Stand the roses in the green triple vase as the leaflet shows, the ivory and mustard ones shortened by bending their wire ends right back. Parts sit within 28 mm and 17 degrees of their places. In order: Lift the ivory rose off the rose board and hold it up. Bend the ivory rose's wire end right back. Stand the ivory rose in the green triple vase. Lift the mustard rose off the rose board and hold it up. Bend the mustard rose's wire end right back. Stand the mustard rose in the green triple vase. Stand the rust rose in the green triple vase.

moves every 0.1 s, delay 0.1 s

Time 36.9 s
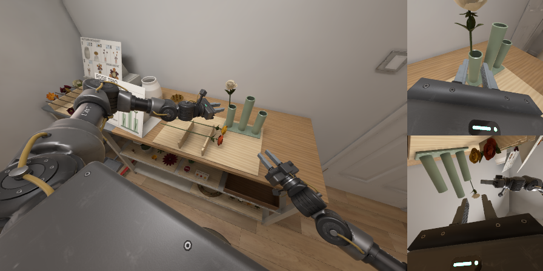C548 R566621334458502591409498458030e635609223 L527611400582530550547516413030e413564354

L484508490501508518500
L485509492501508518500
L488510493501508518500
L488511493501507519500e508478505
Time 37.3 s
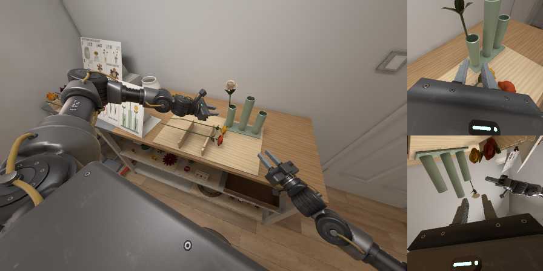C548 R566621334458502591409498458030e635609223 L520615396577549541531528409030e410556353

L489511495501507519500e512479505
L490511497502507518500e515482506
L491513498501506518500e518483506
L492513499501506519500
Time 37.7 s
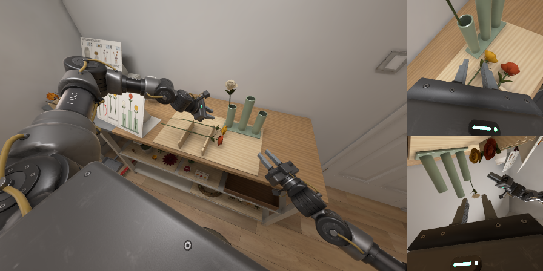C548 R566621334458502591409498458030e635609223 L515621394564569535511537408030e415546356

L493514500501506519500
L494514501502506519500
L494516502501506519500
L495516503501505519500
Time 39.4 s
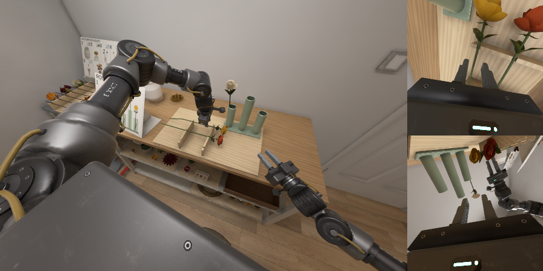C548 R566621334458502591409498458030e635609223 L510638397512595530467532411030e450541361

L504527508
L504529508
L503521507
L501511503
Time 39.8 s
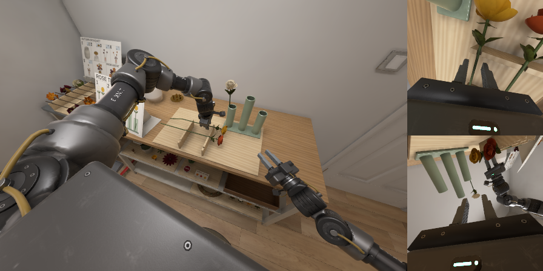C548 R566621334458502591409498458030e635609223 L511647399511595530467532411030e453547361

hold
hold
hold
hold
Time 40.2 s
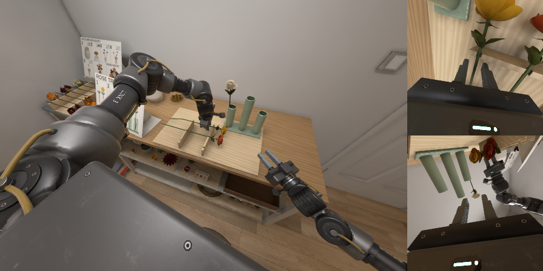C548 R566621334458502591409498458030e635609223 L511649400512595530467532411030e455549361

L500500500500500501470
hold
hold
hold
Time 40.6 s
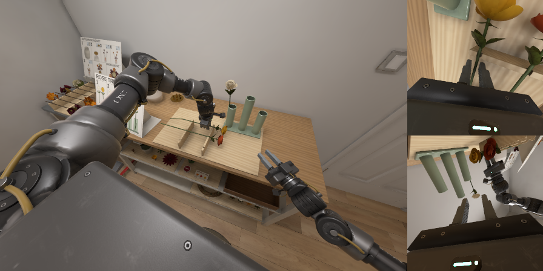C548 R566621334458502591409498458030e635609223 L511649400511595530467532411010e455549361

L500500500
hold
L500494500500500499500
L501483499
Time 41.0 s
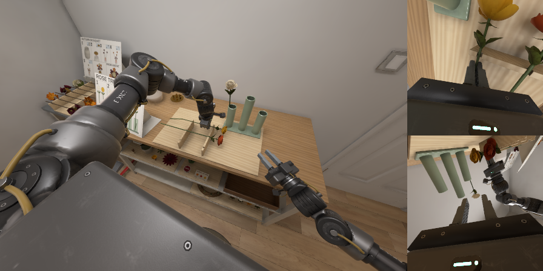C548 R566621334458502591409498458030e635609223 L511648400511595530467532411003e455549361

L502468499499500496500
L505455498499499492500
L508448496498497487500
L511445495497496484500
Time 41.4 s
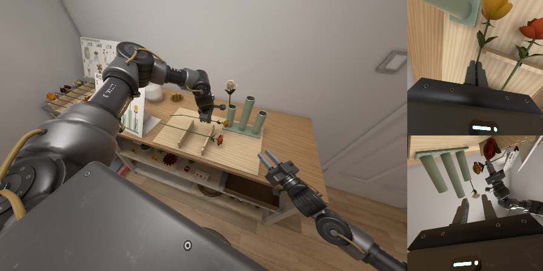C548 R566621334458502591409498458030e635609223 L513634399518594529470534411002e449542361

L513446494496495483500
L517447493496495482500e473483495
L520449491496495482500e478486495
L522450490496494482500e480489495
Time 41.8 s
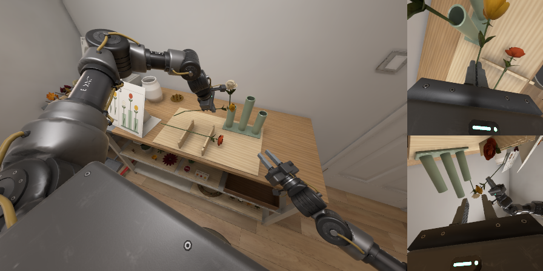C548 R566621334458502591409498458030e635609223 L519612397539588527486535407002e437534359

L524454489496494482500e485493496
L526456488496493483500
L528458487496493483500
L530459486496492483500
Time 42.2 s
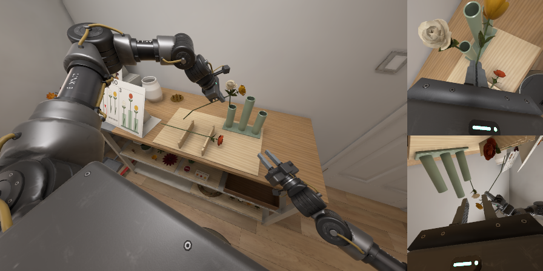C548 R566621334458502591409498458030e635609223 L529593392557577527503531405002e430530357

L532462485496492483500
L534464484496492483500
R498500504 L535466483496491483500
R494500512 L537468482497491483500e517497502
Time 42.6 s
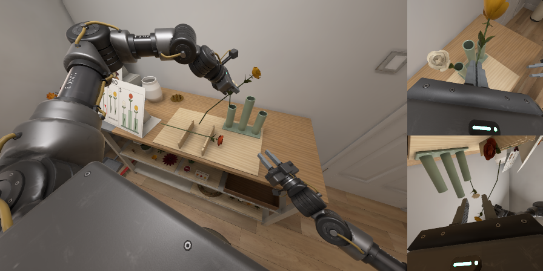C548 R566621334458502591409498458030e635609223 L543577385571563530521522405002e430529357

R489500523 L538470482497491484500e521496502
R484500534 L540471482497490484500e527496502
R482501541 L539475482497490484500e531498502
R481501542 L536479483498491486500
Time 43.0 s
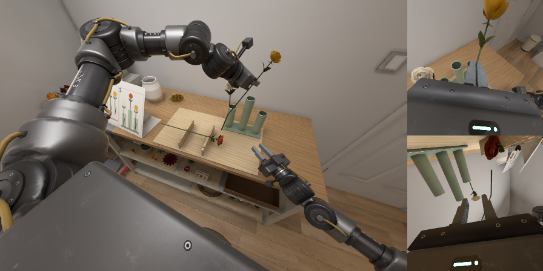C548 R561621345457501590410498457030e631610232 L559564378579547538538510408002e439528358

R482500539 L529484485499493489500
R483500534 L521489489499495492500
R486500527 L513493493499497495500
R489501520 L506496497500498498500
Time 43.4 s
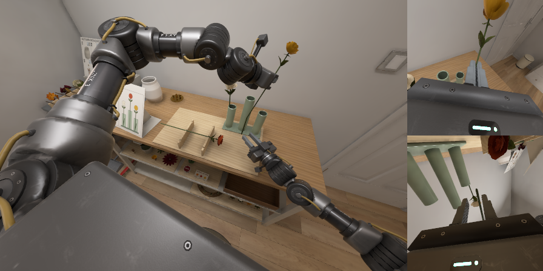C548 R553621361457501591409498458030e621612246 L570558372582536545548501412002e450527358

R494501512
R498499505
R500499501
hold
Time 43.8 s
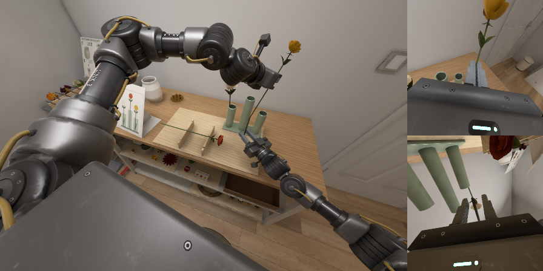C548 R551621365458502591409498458030e618612251 L571557372581536546549501413002e453527358

hold
R500499500500500499470
R501498501501500499500
R503498502502500497500
R505499502503500494500
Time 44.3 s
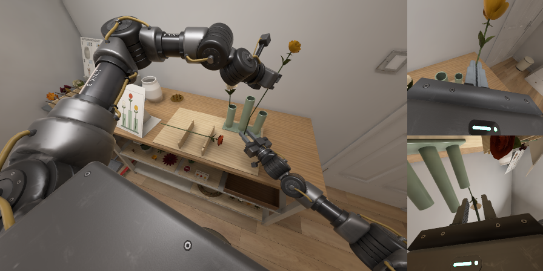C548 R552621365458502591409499458022e618612252 L571558372581536546549501413002e453527358

R509500503505500489500e506491504
R511499505507500486500
R513497506508500484500
R514496506508500482500
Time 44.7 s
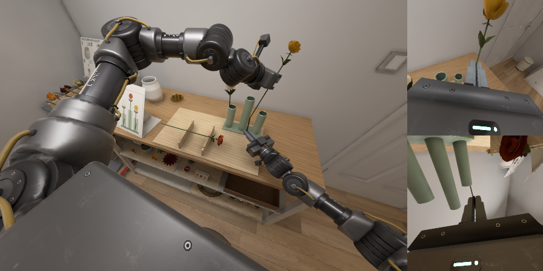C548 R555621367458501591410514458005e620609253 L571558372582535546549501413002e452527358

R515494507509500481500
R515493507509500481500
R514492506509500481500
R513491506508500481500
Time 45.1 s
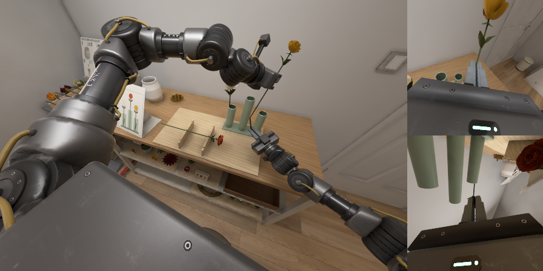C548 R561619370458501591418542461005e623604255 L571557372582535546549501413002e452527358

R512489506508500482500
R512489506509500482500
R511487505509500482500e508483506
R510487505509500482500
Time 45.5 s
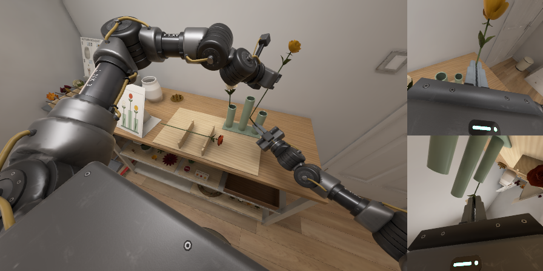C548 R566615372458501591433566468005e626599256 L571557372582535546549501413002e452527358

R509485505509500482500
R509485504508500482500
R508484503508500482500
R507484503509500482500
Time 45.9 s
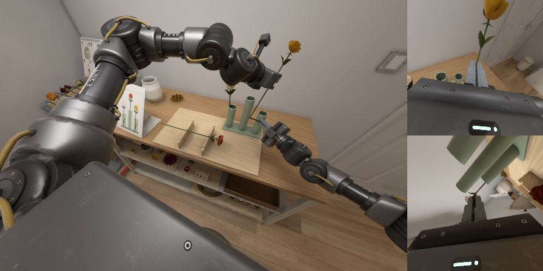C548 R571609375458502591456587478005e630590259 L571557372581535546549501413002e452527358

R505484503509500483500
R504483502509500483500
R503482502509500482500
R502482501508499483500e506480504
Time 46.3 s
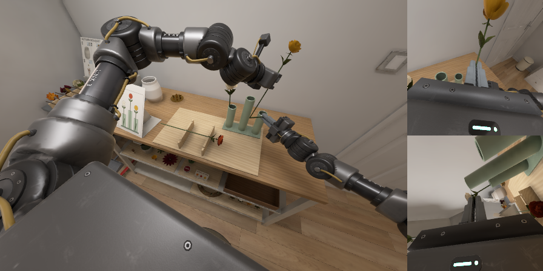C548 R573603376458501591478597488005e632585260 L571557372581536546549501413002e452527358

R501482501508499483500
R500482500509500483500
R499482500509500483500
R498482499508500483500
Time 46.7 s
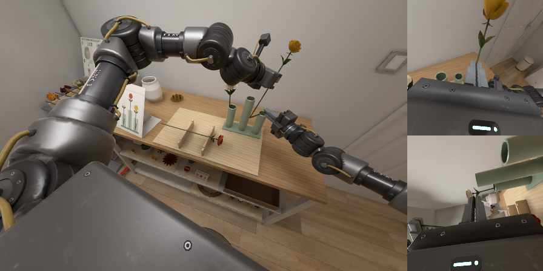C548 R573596376458501591505600501005e634578261 L571557372581536546549501413002e453527358

R497482499508500483500
R496483498509499483500
R495483497509499482500
R494483497509500483500
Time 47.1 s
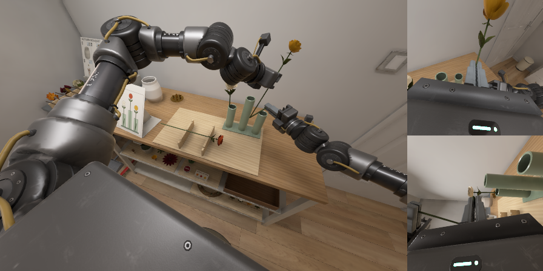C548 R572589376458501591531594513005e635571262 L571557372581535546549501413002e453527358

R492484497508500483500e501481504
R491484496508500483500
R490484496509499482500
R490486495509499483500
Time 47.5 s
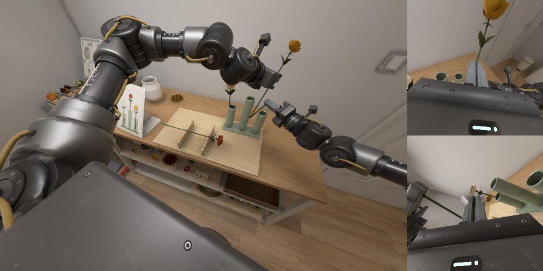C548 R569583374458502591554581523005e636564264 L571557372581536546549501413002e453527358

R489487495509499483500
R489488495508500484500
R490490495507500486500
R492493496505500490500
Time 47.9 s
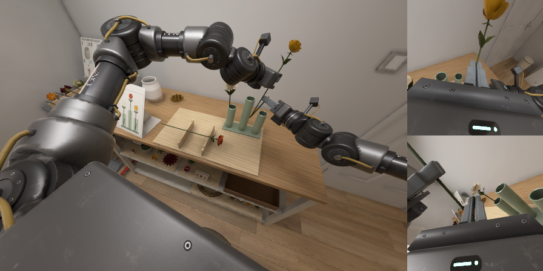C548 R565578372458502591573561533005e636559265 L571557372581536546549501413002e453527358

R495495498503499495500
hold
hold
R501499500500500500510
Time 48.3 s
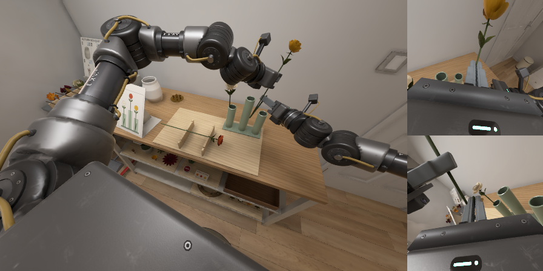C548 R563577371458502591578551536005e635557265 L571557372581536546549501413002e453527358

R501500500500500500508
hold
R501498500
R505494499
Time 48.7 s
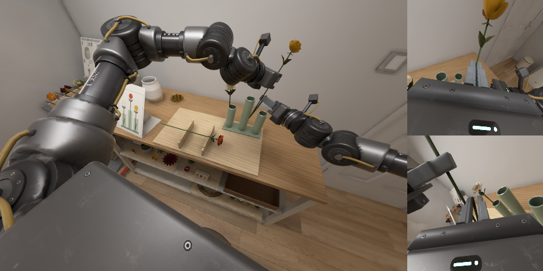C548 R563577371458502591578551536012e635557265 L571557372581536546549501413002e453527358

R510489496
R515490486e512488486
R518491476 L501500501
R517494469 L506501508502498498500
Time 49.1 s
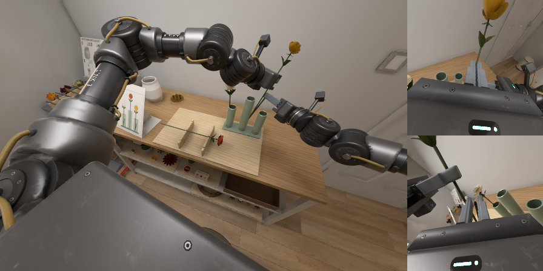C548 R567573369458501591578551536013e638554262 L571558372581536546549501413002e453527358

R514496466 L512503518503496495500
R512495463 L519506531506492492500
R511494461 L523509540508490490500
R510493462 L523512539509489489500e523530501
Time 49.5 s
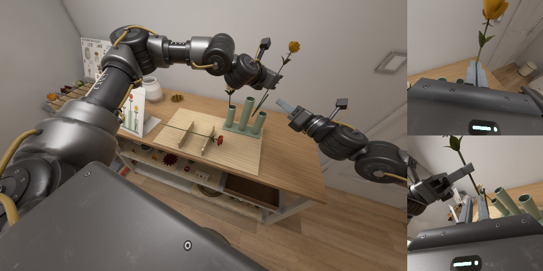C548 R573571355458501591578551536013e646553250 L575559379580529552554502416002e456533360

R508493466e513494471 L519514534509488488500e526527499
R505494473 L514514527508489489500
R503495481 L510513521507490490500
R501498491 L506511514506493492500
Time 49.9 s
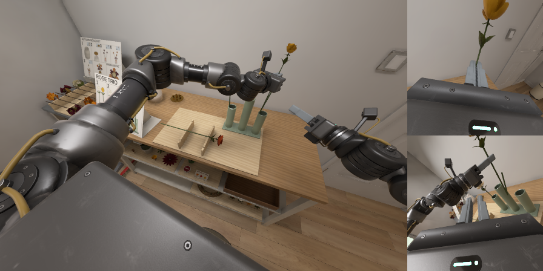C548 R576567340458501591578551536013e652550236 L584565395573508568568501427002e469546359

L504508508504495495500
R499500500 L501504504502497497500
L500501501
hold
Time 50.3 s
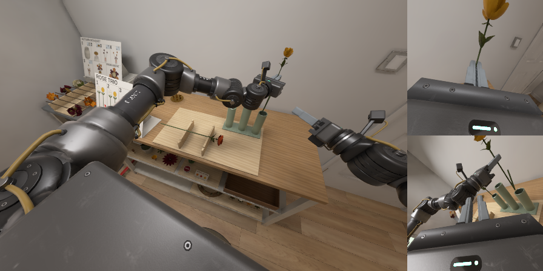C548 R577567339458502591578551536013e652550235 L586568398569500573573500431002e473548358

hold
hold
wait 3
R499500500
hold
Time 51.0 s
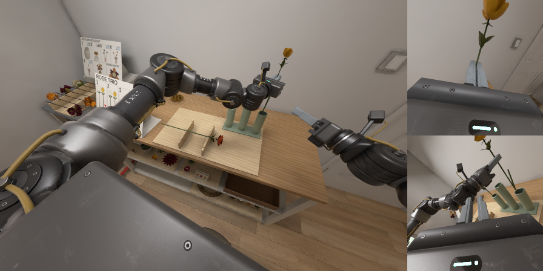C548 R577567339458502591578551536013e652550235 L586568398568500573573500432002e473548358

hold
hold
L501504501501500499500
L502509502502500498500
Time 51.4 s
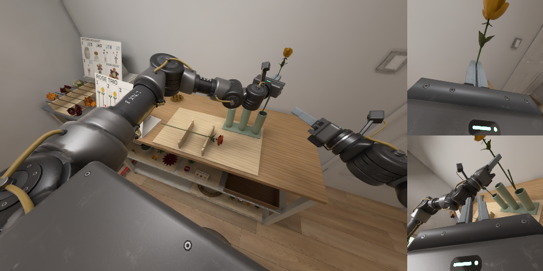C548 R576567339458502591578551536013e652550235 L586568398568500573573500432002e473548358

L503521502502500499500
L502532500501500501500
L502543499501500502500
R500500500 L502548499501500502500
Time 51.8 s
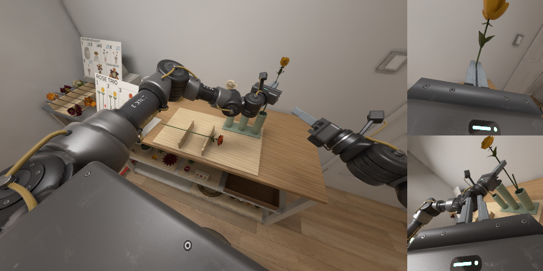C548 R576567339458502591578551536013e652550235 L587581399568498573573501432002e477555356

L502552498501500503500
L502551498501500503500
L502545498501500502500
L502537498
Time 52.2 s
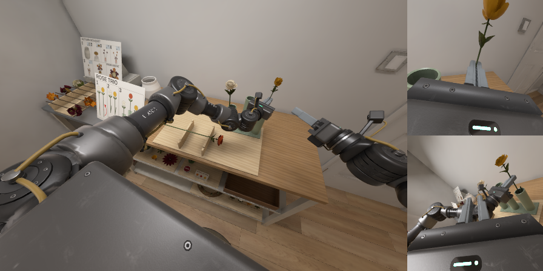C548 R576567339458502591578551536013e652550235 L588600398569500573573505431002e482564354

L501526499500500501500
L500516499
L499507500500500501500
hold
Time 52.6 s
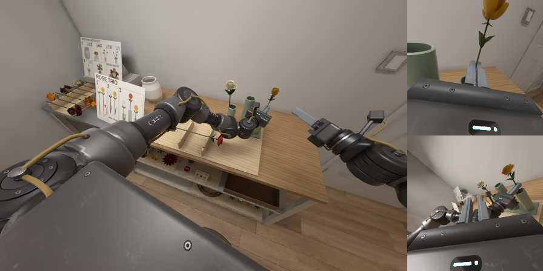C548 R576567339458502591578551536013e652550235 L588609398569500573573506431002e485572351

L500500500
hold
hold
R500500500500500500523 L500500500500500500528
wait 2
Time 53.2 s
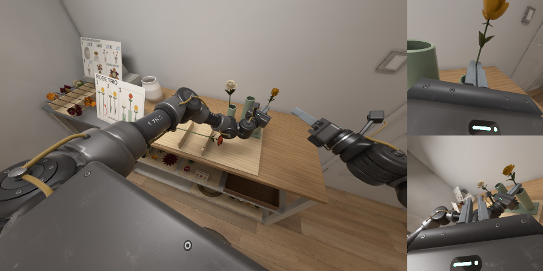C548 R576567339458502591578551536013e652550235 L588610398569501573573506431002e485572351

hold
hold
hold
L495500495
